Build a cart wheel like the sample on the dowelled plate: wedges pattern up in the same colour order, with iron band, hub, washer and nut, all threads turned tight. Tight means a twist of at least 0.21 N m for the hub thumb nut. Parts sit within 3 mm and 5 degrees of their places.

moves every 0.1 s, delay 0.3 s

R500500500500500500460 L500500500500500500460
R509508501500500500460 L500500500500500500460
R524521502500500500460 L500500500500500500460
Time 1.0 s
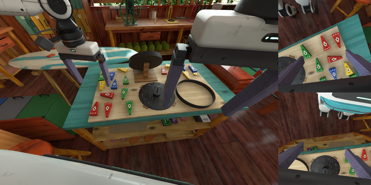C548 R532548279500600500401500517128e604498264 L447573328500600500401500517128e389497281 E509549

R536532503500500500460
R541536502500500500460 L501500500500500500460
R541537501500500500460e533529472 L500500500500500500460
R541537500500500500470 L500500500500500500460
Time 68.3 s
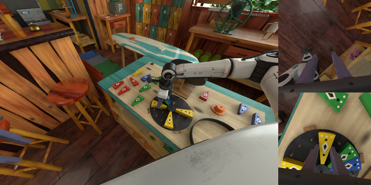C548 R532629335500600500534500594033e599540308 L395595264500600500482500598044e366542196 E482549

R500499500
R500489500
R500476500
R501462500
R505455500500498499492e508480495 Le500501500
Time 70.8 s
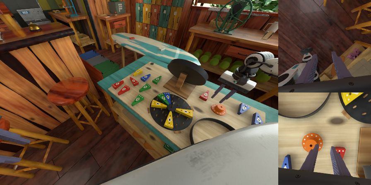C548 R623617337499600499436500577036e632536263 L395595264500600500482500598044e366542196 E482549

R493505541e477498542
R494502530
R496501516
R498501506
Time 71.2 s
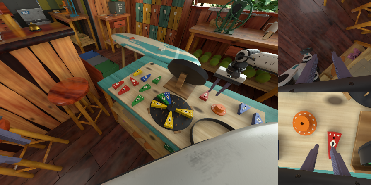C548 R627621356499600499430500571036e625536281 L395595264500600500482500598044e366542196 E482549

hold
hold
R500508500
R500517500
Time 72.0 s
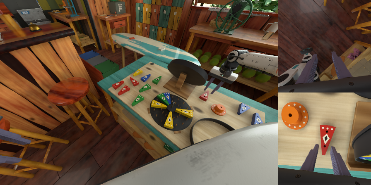C548 R626627361500600499430500572036e619537290 L395595264500600500482500598044e366542196 E482549

hold
R500499500501500500463
hold
R500500500500500500500
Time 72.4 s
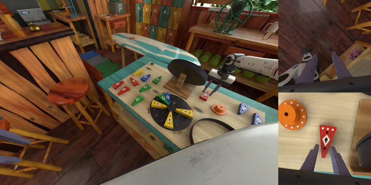C548 R626630361500600500430500571036e618539291 L395595264500600500482500598044e366542196 E482549

hold
R500498500
R500489500
R500478499
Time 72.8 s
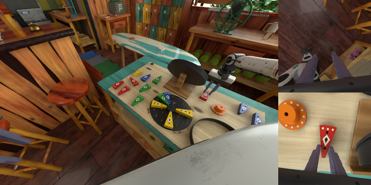C548 R626630362500600500430500571025e618538291 L395595264500600500482500598044e366542196 E482549

R498472492
R494472483
R487479470
R479487460
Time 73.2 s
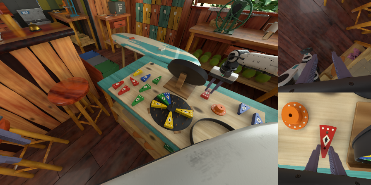C548 R626624361500600500430500571025e620537289 L395595264500600500482500598044e366542196 E482549

R470487461
R462482468499499501500
R458477477
R456475483
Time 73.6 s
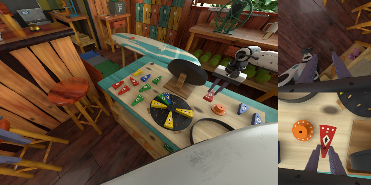C548 R619615347501600501430500571025e628535275 L395595264500600500482500598044e366542196 E482549

R455477484499499501500
R453479484
R452482484499499500500
R451485484499499500500
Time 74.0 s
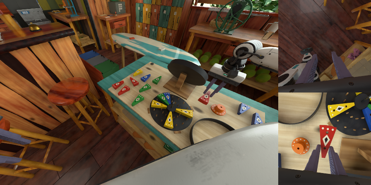C548 R600605338500600501429500571025e631535268 L395595264500600500482500598044e366542196 E482549

R450490483499499501500
R450494483499498501500
R450497483e487492525 Le499500500
R450499483
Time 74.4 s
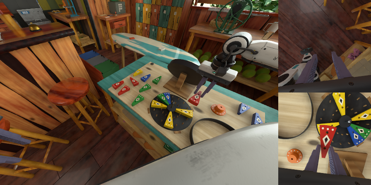C548 R579598331501600501428500570025e629534273 L395595264500600500482500598044e366542196 E482549

R450500483500499501500
R451505482
R459518486
R470532490
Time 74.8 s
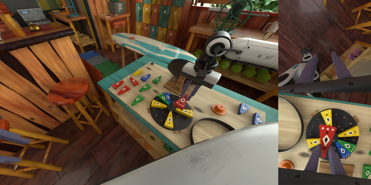C548 R557596323501600500427500568025e623531284 L395595264500600500482500598044e366542196 E482549

R484543495500499501500
R496546499
R500539500
R501527500
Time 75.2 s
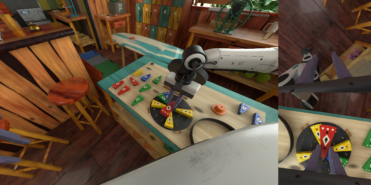C548 R541606318501600500426501568025e614530296 L395595264500600500482500598044e366542196 E482549

R501514500
hold
hold
hold
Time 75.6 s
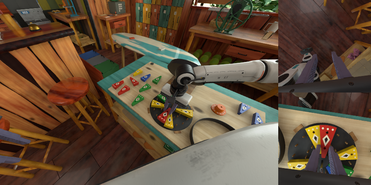C548 R541621317500600500426500567025e612536298 L395595264500600500482500598044e366541196 E482549

hold
hold
R500499501
hold
R500499500
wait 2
R500502500
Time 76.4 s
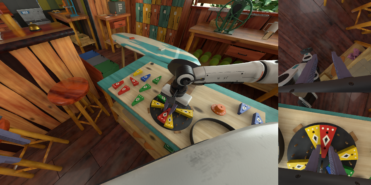C548 R541621318500600500426500567025e612536298 L395595264500600500482500598044e366541196 E482549

R500505500
R500507500e498498502
R500508500
R500510500
R501510499500500500511
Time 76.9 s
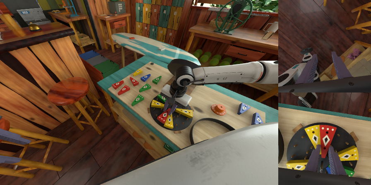C548 R541623318500600500426500567025e611537298 L395595264500600500482500598044e366542196 E482549

R500506500
R500502500
hold
hold
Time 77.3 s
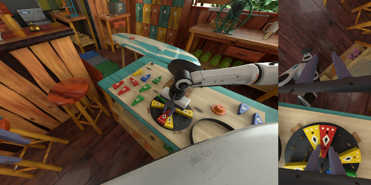C548 R541627318500600500426500567025e611537299 L395595264500600500482500598044e366542196 E482549

hold
R500498500
R498487501
R493477504500500500509
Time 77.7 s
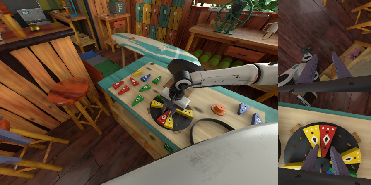C548 R541627318500600500426500567036e611538299 L395595264500600500482500598044e366542196 E482549

R479479512
R464487521
R455495526
R453499527
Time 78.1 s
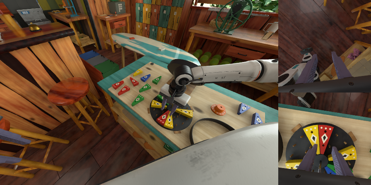C548 R539621319500600500426500567045e610536300 L395595264500600500482500598044e366542196 E482549

R453500528
R453500528e453498520
R453500527
R455501527
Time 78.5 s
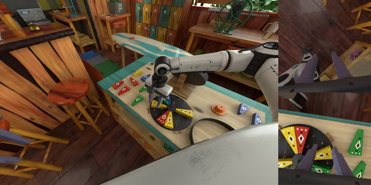C548 R520619330500600500426501567045e593535312 L395595264500600500482500598044e366542196 E482549

R465506521
R476510514
R488508508
hold
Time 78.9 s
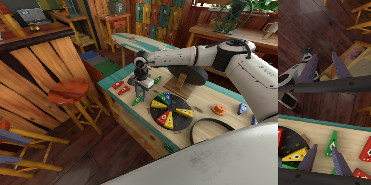C548 R500619342500600499426501567045e572536319 L395595264500600500482500598044e366542196 E482549

hold
hold
hold
R500509500
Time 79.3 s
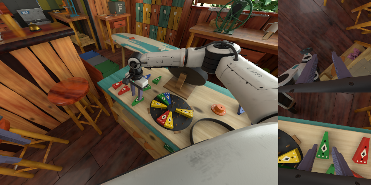C548 R495622345500600500426500567045e564538320 L395595264500600500482500598044e366542196 E482549

R500518500
R500520500
R500517500
R500510500
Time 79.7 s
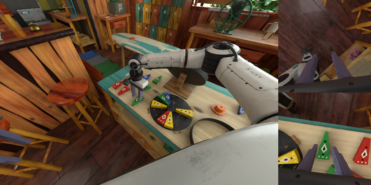C548 R495624345500600500426500567045e564539320 L395595264500600500482500598044e366542196 E482549

hold
hold
R500500500500501500460
R501500500500501500460
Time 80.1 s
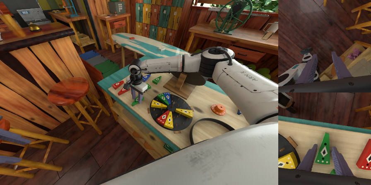C548 R495630345500600500426500567045e563542320 L395595264500600500482500598044e366542196 E482549

R500500500500500500460
R500500500500500500465
R500498500
R500488500
R501476500
R505467497500504500500
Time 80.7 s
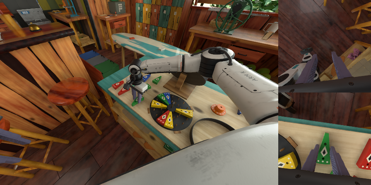C548 R495630345500600500426500568034e563542320 L395595264500600500482500598044e366542196 E482549

R510465494500509500500
R516471491499514500500
R520478489499517500500
R521482489499519500500
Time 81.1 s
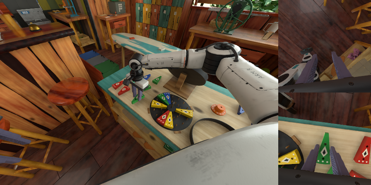C548 R496621344500600500428499570034e566538320 L395595264500600500482500598044e366542196 E482549

R522484489500519499500
R522486488500519499500
R521487489499519500500
R521489489499518500500e521492492
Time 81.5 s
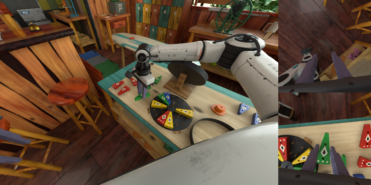C548 R504610340499600500447499585034e576532318 L395595264501600500482500598044e366542196 E482549

R521490488500518500500
R521491488500519500500
R521492489499519500500
R522494489499519499500
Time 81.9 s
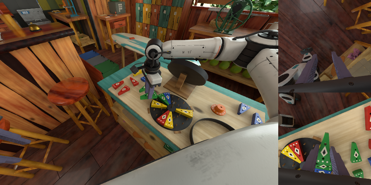C548 R514604335500600500474500596034e586529315 L395595264501600500482500598044e366541196 E482549

R522495488500518499500
R521496488500518500500
R521497489499519500500
R521498489499519500500
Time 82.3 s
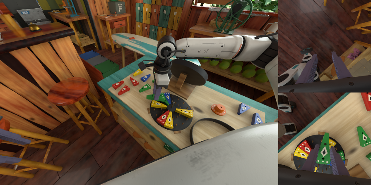C548 R523601330500600500503500600034e596528310 L395595264501600500482500598044e366541196 E482549

R521499489500518500500
R521500488500518499500
R521500488500519499500
R521500489500519500500
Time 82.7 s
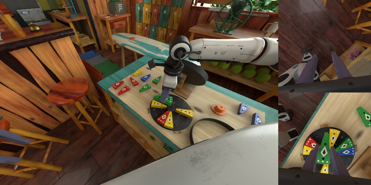C548 R532600325499600500531500595034e605528304 L395595264501600500482500598044e366541196 E482549

R522500489499518500500
R522500489499518500500
R521500489500519500500
R521500489500519500500
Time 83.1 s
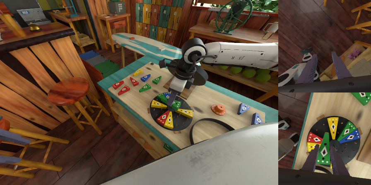C548 R542599320500600501556500583034e613530296 L395595264501600500482500598044e366541196 E482549

R521503488500518499500
R521512488500518499500
R519521489499517500500
R513534494499511500500
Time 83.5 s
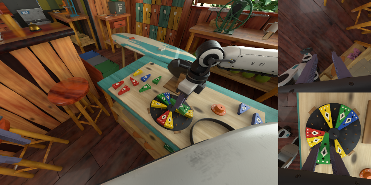C548 R551599315499600500578500563034e621532287 L395595264501600500482500598044e366542196 E482549

R506543498500505500500
R501539499
R500528499
R500514500
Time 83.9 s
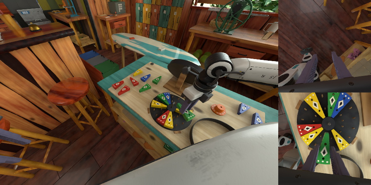C548 R559609310500600500590500543034e626535278 L395595264500600500482500598044e366542196 E482549

R500504500
hold
hold
R500503501
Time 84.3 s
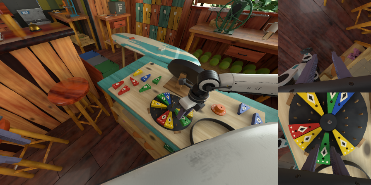C548 R559622310500600500591500542034e626536279 L395595264500600500482500598044e366542196 E482549

R500506501
R500509500500501500500
R500510500
R500512500e498500505
R500512500500500500511e496499506
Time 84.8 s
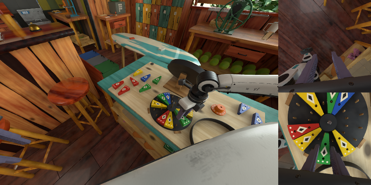C548 R559623310500600500591500542034e626537280 L395595264500600500482500598044e366541196 E482549

R500507501
hold
hold
hold
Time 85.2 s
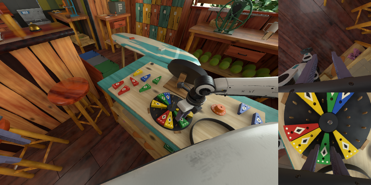C548 R559628310500600500591500542034e625537282 L395595264500600500482500598044e366542196 E482549

hold
R500498500
R500488500
R503478500
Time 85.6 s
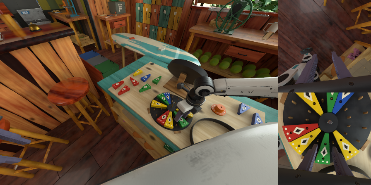C548 R559629310500600500591500541045e625537282 L395595264500600500482500598044e366542196 E482549

R518477500500504500500
R535481499500509500500
R546490499500512500500
R550497500500513500500
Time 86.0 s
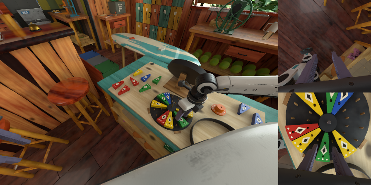C548 R560624310500600500591500541045e626536279 L395595264500600500482500598044e366542196 E482549

R551500500499513499500
R552500499499513499500e506503461
R552500499500513499500e504505463
R551501500500513500500e502505468
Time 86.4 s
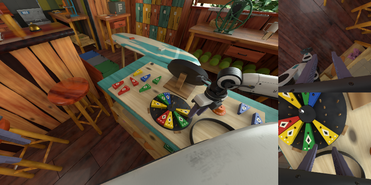C548 R578618310499600501597501526045e633536260 L395595264501600500482500598044e366542196 E482549

R552501500500513499500
R552500500500513499500
R551500500500513499500
R552500500500513499500e499504487
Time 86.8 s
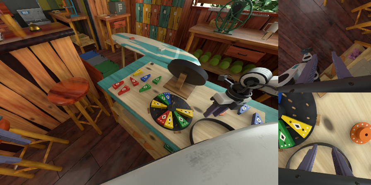C548 R601619310499600500600501506045e635538244 L395595264501600500482500598044e366542196 E482549

R552500500500513499500
R551500499500513500500
R551500500500513499500
R552500500500513499500e500502503
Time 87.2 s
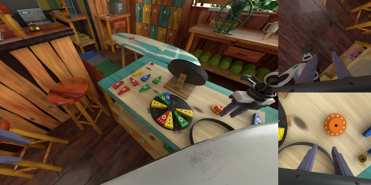C548 R624619310500600500599500486045e635538236 L395595264501600500482500598044e366541196 E482549

R552500500501513499500e501504508
R552500500500513499500e500502510
R551500500500513499500
R548501500500512499500
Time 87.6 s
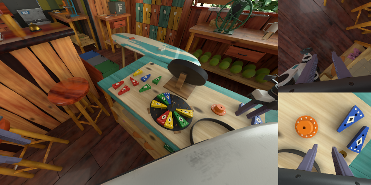C548 R647619309499600500594501467045e635539236 L395595264501600500482500598044e366541196 E482549

R538507500500509499500
R526510500500506499500
R514507501
R505502501500501499500
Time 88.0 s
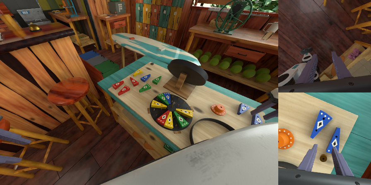C548 R669619309499600500586501449045e635539243 L395595264500600500482500598044e366542196 E482549

hold
hold
R500509499
R501518499500499499500
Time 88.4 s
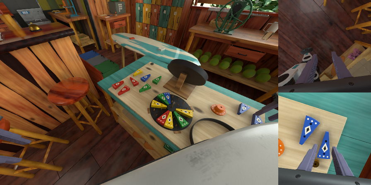C548 R676622309499600500583501444045e635539248 L395595264500600500482500598044e366541196 E482549

R501520499e500505505
R501517500e499504504
R500510500e500502503
Re500501500
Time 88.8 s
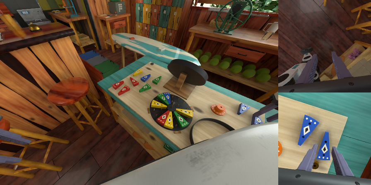C548 R676625309500600500583500445045e635539249 L395595264500600500482500598044e366542196 E482549

hold
R500499500500500500460
R500500500500500500460
R500500500500500500460
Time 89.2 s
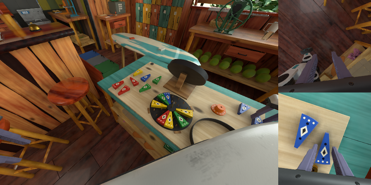C548 R676630309500600500583500445045e634540250 L395595264500600500482500598044e366541196 E482549

hold
R500500500500500500460
R500500500500500500490
R500498500500500500490
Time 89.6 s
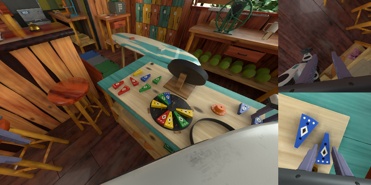C548 R676630309500600500583500445034e634540250 L395595264500600500482500598044e366541196 E482549

R500489500500500500490
R498478500
R490473500500498501500
R480473500500497501500
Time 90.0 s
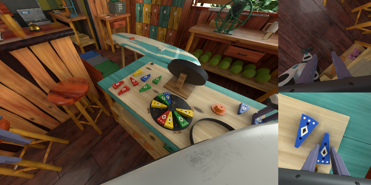C548 R676629309500600500583500445034e634540250 L395595264500600500482500598044e366542196 E482549

R465482499500495500500e501499478
R453494499500493500500e500502478
R448500499500493500500e499503481
R447500500499493501500e499500487
